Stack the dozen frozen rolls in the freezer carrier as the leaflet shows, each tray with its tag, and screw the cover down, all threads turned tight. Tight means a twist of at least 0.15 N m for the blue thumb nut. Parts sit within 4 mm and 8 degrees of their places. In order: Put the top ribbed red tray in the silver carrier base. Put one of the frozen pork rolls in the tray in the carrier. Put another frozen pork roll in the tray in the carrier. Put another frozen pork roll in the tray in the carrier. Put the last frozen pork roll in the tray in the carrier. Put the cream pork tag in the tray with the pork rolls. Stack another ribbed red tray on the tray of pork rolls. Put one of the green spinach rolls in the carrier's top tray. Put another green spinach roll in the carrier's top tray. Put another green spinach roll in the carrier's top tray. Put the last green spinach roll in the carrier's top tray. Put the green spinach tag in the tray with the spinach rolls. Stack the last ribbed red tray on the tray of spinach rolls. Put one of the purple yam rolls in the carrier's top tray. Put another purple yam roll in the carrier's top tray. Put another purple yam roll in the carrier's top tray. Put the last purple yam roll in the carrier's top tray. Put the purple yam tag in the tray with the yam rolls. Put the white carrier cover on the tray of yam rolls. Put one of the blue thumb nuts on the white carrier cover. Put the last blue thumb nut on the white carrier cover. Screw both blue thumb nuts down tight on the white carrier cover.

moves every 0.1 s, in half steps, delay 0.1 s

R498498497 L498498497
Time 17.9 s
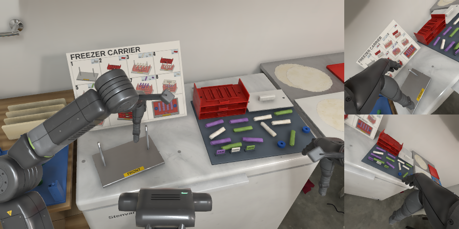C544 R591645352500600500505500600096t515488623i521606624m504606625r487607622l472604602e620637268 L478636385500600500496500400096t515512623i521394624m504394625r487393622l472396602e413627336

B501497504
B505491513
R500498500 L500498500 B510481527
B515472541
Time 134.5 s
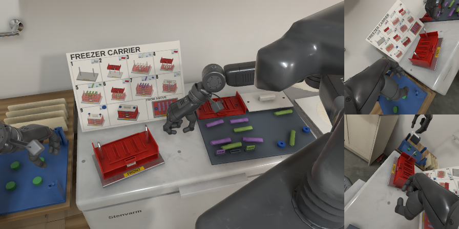C544 R507668405501600496402500479009t517530607i517565608m506543574r490541566l478539559e606606408 L418648364500600500476501403031t515476624i523430625m506430625r490460566l479461560e417594264

Rt502472518i497531516
Rt500468513i499535509
Rt499473504
Rt497485499i501511498
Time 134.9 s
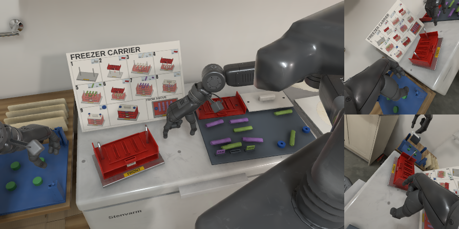C544 R507668405501600496402500479057t518500625i514600625m506543574r490541566l478539559e606606408 L418648364500600500476500403031t515476624i523430625m506430625r490460566l479461560e417594264

Rt497491498
Rt498496499
hold
hold
R521484503500504500500t500502501i500497501
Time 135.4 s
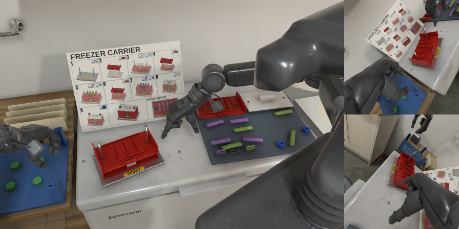C544 R507668405501600496402500479071t515488623i515603624m506543574r490541566l478539559e606606408 L418648364500600500476500403031t515476624i523430625m506430625r490460566l479461560e417594264

R544470504500508500500t500508501i500492501
R577472511503512501500t500511501i500488501
R600486513503514501500t500512501
R614500515500516500500t500512500
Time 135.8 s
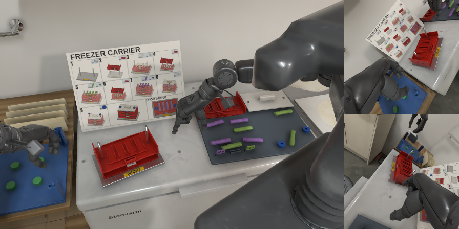C544 R517664406501600497401501485056t515497624i515592627m506543574r490541566l478539559e614604407 L417648364500600500476501403031t515476624i523430625m506430625r490460566l479461560e417594264

R615506517500518500500t500512500i500494499e603494453
R615510517500518500500t500512500i500491500e605492444
R614510515500518500500t500512500i500490500e594494439
R614512513500516500500t500511500i500489500e590498433
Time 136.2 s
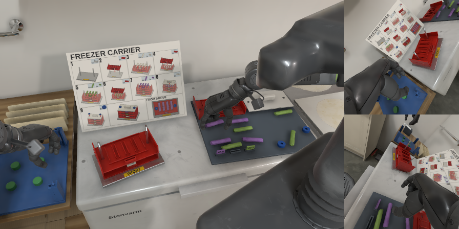C544 R540666410500600497400500497038t515511625i515584626m506543574r490541566l478539559e635602397 L418648364500600500476500403031t515476624i523430625m506430625r490460566l479461560e417594264

R614510515502516499500t500509500i500489500
R614510515502518499500t500508500i500488500
R614512515502518499500t500507500i500494500
R614512515502518499500t500503500i500495500
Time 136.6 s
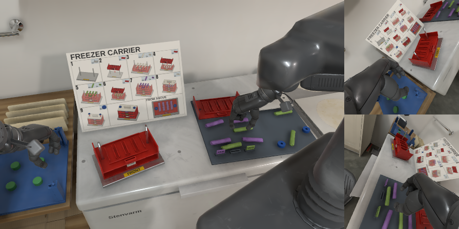C544 R562668413500600498400500510020t515522625i515571626m506543574r490541566l478539559e652602383 L418648364500600500476501403031t515476624i523430625m506430625r490460566l479461560e417594264

R612512517500518500500t500503500
R612510517500518500500t500503499i500493499m500500499
R612512517502516499500t500502500i500499500m500501500e542494429
R612514517502516499500m500500501e534496432
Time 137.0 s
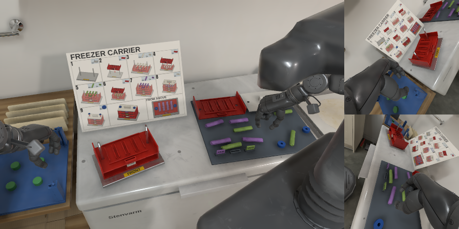C544 R585671416499600499402499522013t515526624i515566626m506543574r490541566l478539559e664599368 L418648364500600500476501403031t515476624i523430625m506430625r490460566l479461560e417594264

R612516517502518499500i500502500m500500501e527500439
R609520516499518498500
R601526514499516498500
R567540510502510499500
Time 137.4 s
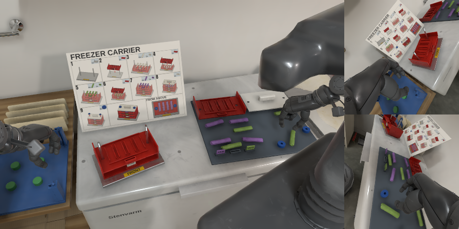C544 R607675419500600499406500533014t515526625i515567626m506543575r490541566l478539559e669598355 L418647364500600501476501403031t515476624i523430625m506430625r490460566l479461560e417594264

R531548506
R506536501
hold
R497500499
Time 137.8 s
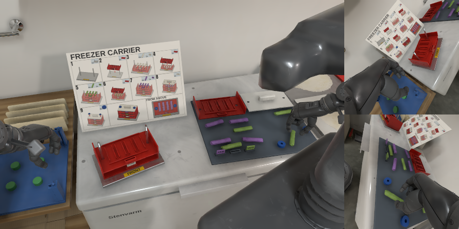C544 R614682421500600500407500536014t515526625i515567625m506543575r490541566l478539559e670599354 L418648364500600500476500403031t515476624i523430625m506430625r490460566l479461560e417594264

hold
hold
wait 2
R496498501
hold
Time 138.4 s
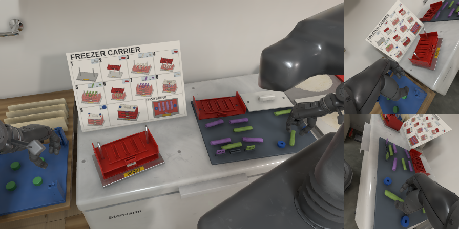C544 R614682420500600500407500536014t515526625i515567625m506543575r490541566l478539559e670599354 L418648364500600500476500403031t515476624i523430625m506430625r490460566l479461560e417594264

R496498501
hold
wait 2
R499516498
R499532498
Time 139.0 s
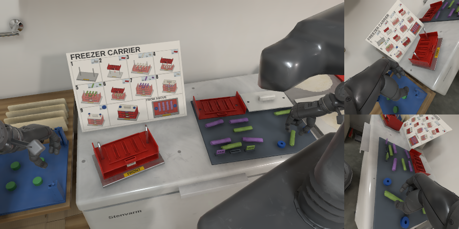C544 R613682421500600500407500536014t515526625i515567625m506543575r490541566l478539559e669599355 L418648364500600500476500403031t515476624i523430625m506430625r490460566l479461560e417594264

R500538500
R500530500
R500518500
hold
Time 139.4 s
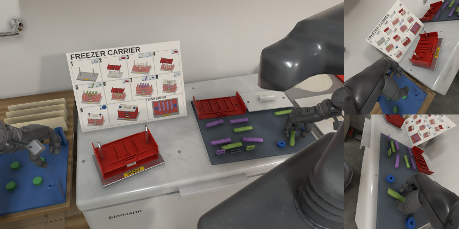C544 R613690420500600500407500536014t515526625i515567625m506543575r490541566l478539559e668600358 L418648364500600500476500403031t515476624i523430625m506430625r490460566l479461560e417594264

hold
Rt500504500i500497500
Rt500506500i500495500
Rt500506500
Rt500505500i500495500
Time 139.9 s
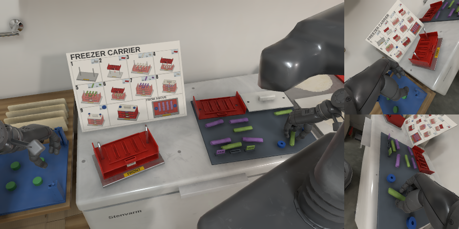C544 R613690421500600500407500536009t515530625i516564626m506543575r490541566l478539559e668600358 L418648364500600500476500403031t515476624i523430625m506430625r490460566l479461560e417594264

Rt500503499i500497499
Rt501507498i501493498m500500498r500500498l501500499
Rt500509497i501491497m500500497r500500497l501501497
Rm500500497
Ri501491498m500500497r500500497
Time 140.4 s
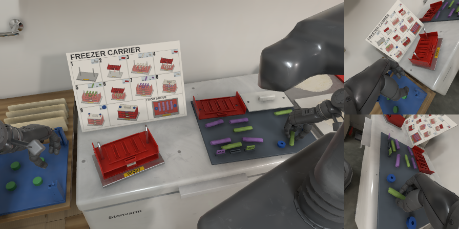C544 R613690421500600500407500536004t515533624i516561625m506544573r490541564l479539558e668600358 L418648364500600500476500403031t515476624i523430625m506430625r490460566l479461560e417594264

Rt501508498m500500497r500500497l500500498
Rm500500497l500500498
Rm500500497r500500497l500500498
Rm500500497l500501498
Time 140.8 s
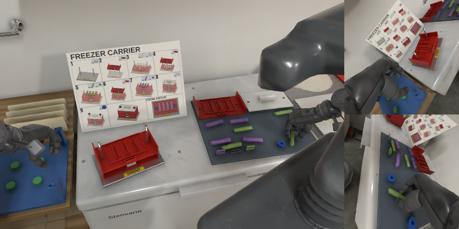C544 R613690421500600500407500536003t515534624i516560625m506544570r490541561l479540555e668600358 L418648364500600500476500403031t515476624i523430625m506430625r490460566l479461560e417594264

Rm500500497r500501497l500501498
R497482499
R494454499500498500500m500500497r500501498l500501498
R471438496500494500500
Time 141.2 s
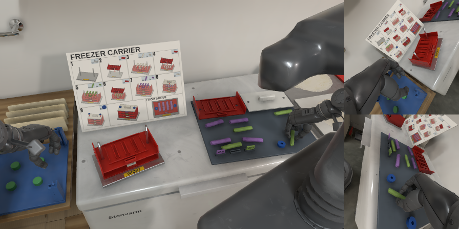C544 R613689421500600500407500536003t515534624i516560625m506544566r490541558l478541553e668600358 L418648364500600500476500403031t515476624i523430625m506430625r490460566l479461560e417594264

R432442488500490500500m500501497r499501498
R398456484499484498500
R382464482497482499500
R381470483498482501500
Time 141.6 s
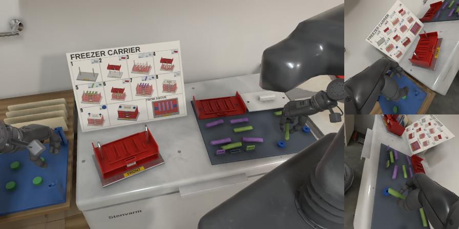C544 R602679419500600500405500530003t515534624i516560625m507545563r490542556l478542551e668598359 L418647364500600501476501403031t515476624i523430625m506430625r490460566l479461560e417594264

R381474483500484500500
R381474483500482500500
R382474482501482502500
R381474481501482502500
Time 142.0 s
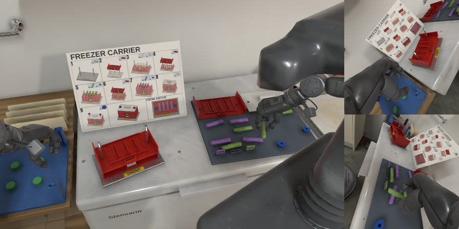C544 R579673416501600500402501518003t515534624i516560625m507545563r490542556l478542551e662600371 L418648364500600500476500403031t515476624i523430625m506430625r490460566l479461560e417594264

R382474482501484502500
R381474483500482500500e425504582
R383474484500482500500
R384474481500482500500
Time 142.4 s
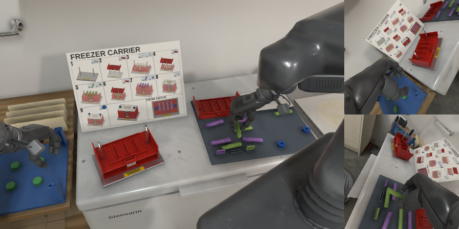C544 R555669412500600500400500506003t515534624i516560625m507545563r490542556l478542551e649602386 L418648364500600500476500403031t515476624i523430625m506430625r490460566l479461560e417594264

R385476478498484501500
R381474481501484502500
R382474482501482502500
R384474481501482502500e391492546
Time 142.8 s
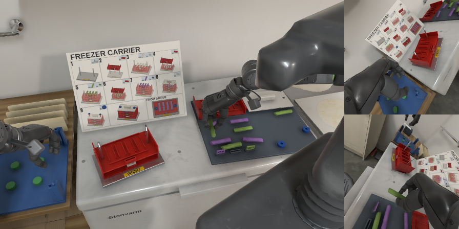C544 R531664409500600499400500494003t515534624i516560625m507545563r490542556l478542551e631602400 L418648364500600500476500403031t515476624i523430625m506430625r490460566l479461560e417594264

R384474481501482502500e384486539
R385472483501484502500
R387474482500482500500
R386474480500482500500
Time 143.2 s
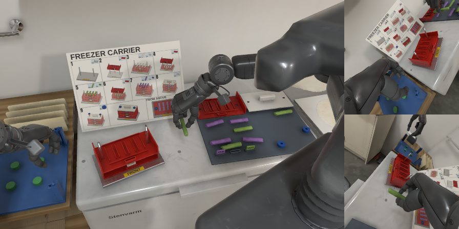C544 R508659406500600500402500482003t515534624i516560625m507545563r490542556l478542551e608600408 L418648364500600500476500403031t515476624i523430625m506430625r490460566l479461560e417594264

R384474481501482502500
R384476481501484502500e379498495
R385478483501484502500e375498485
R384484481501482502500e377504474
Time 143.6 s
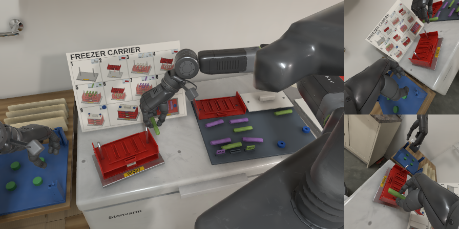C544 R484655402501600500405500470003t515534624i516560625m507545563r490542556l478542551e584601409 L417648364500600500476500403031t515476624i523430625m506430625r490460566l479461560e417594264

R384496481501482502500e372514463
R401524485501484502500e387528457
R430560489501490502500e414544461
R462588494501494502500e448552470
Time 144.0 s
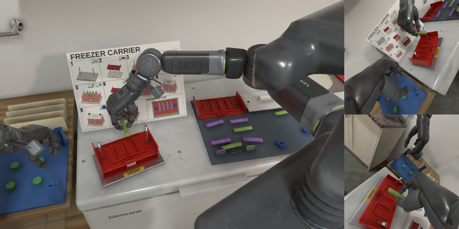C544 R461655399501600500409500458003t515534624i516560625m507545563r490542556l478542551e559603403 L417648364500600500476500403031t515476624i523430625m506430625r490460566l479461560e417594264

R487596499
R501580502
R504560499
R503534498
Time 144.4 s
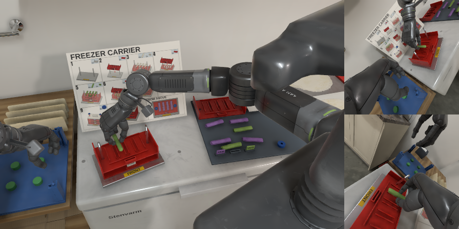C544 R456672398500600500410500456003t515534624i516560625m507545563r490542556l478542551e552613398 L417648364500600500476500403031t515476624i523430625m506430625r490460566l479461560e417594264

R503514498
hold
hold
hold
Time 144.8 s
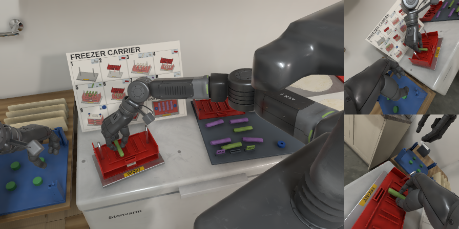C544 R456677398500600500410500456003t515534624i516560625m507545563r490542556l478542551e552616397 L417648364500600501476501403031t515476624i523430625m506430625r490460566l479461560e417594264

hold
hold
R506496501
R507496500
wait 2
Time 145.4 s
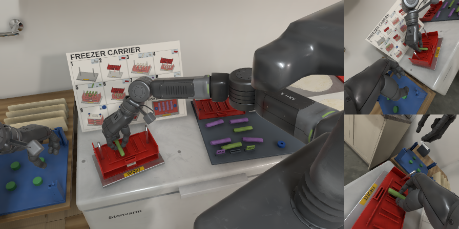C544 R457677398500600500410500456003t515534624i516560625m507545563r490542556l478542551e552616398 L417648364500600500476501403031t515476624i523430625m506430625r490460566l479461560e417594264

hold
R502502499
R503504501t501506498i501495498r500501500
Rt500502499i500498499r500501500
R504498499t500499500i500501500r500499500
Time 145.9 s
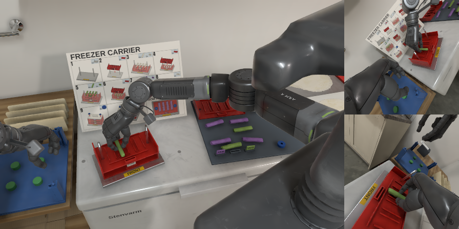C544 R457678398500600500410500456004t515534624i516560625m507545563r490543556l478542551e552616398 L417648364500600500476501403031t515476624i523430625m506430625r490460566l479461560e417594264

Rt500498500i500501500r500499500
Rt500498500i500502500
Rt500498500i500502500
Rt500497500i499503500
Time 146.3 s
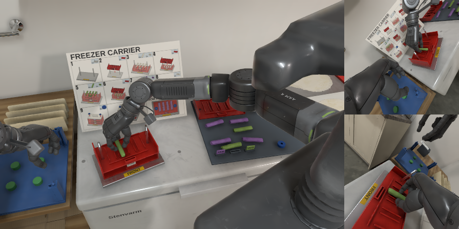C544 R457678398500600500410500456007t515531624i516562625m507545563r490542556l478542551e553616398 L417648364500600500476501403031t515476624i523430625m506430625r490460566l479461560e417594264

Rm500500501
Rm500500502r500498503l500500503
Rt500498500i500501500m500497504
Rt500497500i500502500m500498504r500499505l501498505
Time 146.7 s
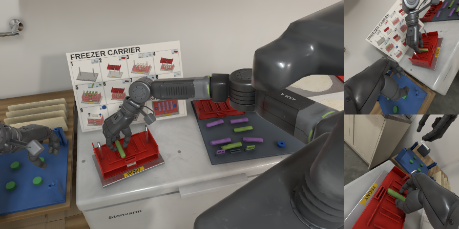C544 R457678398500600500410500456011t515529624i515565625m507545564r490541558l478542553e553616398 L417648364500600500476501403031t515476624i523430625m506430625r490460566l479461560e417594264

R502496499t500496501i500502500m500498505r500500504l500499503
R503488501t500496501m500501507r500499503
R503466501t501496501r500500502l500500502
R504438499t500499500r500500502
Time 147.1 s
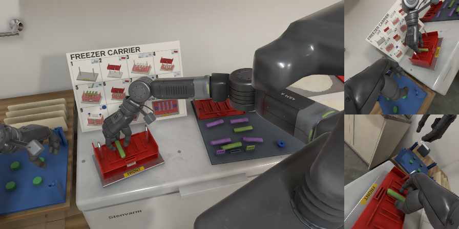C544 R457676398500600500410500456014t515526625i515567625m507543571r490539562l478540556e553616398 L417648364500600500476501403031t515476624i523430625m506430625r490460566l479461560e417594264

R507410500500498500500t500501500m500500502r500500502e506448513
R519400504500494500500r500500502l501500501e516442516
R550416514500484500500r500500502
R582448522499472498500
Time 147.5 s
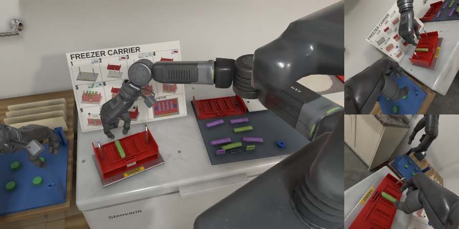C544 R459659399500600500411500454014t515526625i515567625m507543574r490540565l478540558e555607400 L417648364500600501476501403031t515476624i523430625m506430625r490460566l479461560e417594264

R603480532497464499500m499501501r500501501l500499501
R612500534497460499500e570512523
R613514533500460500500e571514520
R612518531500462500500e566514516
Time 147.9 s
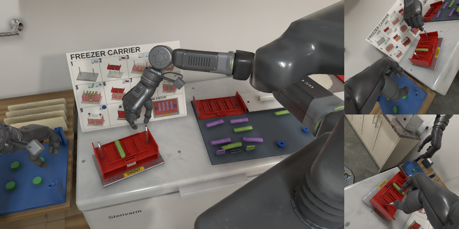C544 R478656405500600500425500434014t515526625i515567625m506543574r490540566l478539559e568607406 L418648364500600500476500403031t515476624i523430625m506430625r490460566l479461560e417594264

R612524531499460498500e563518511
R613524533499460498500e560514508
R612524531499460498500e552516506
R612522534499460498500e554510502
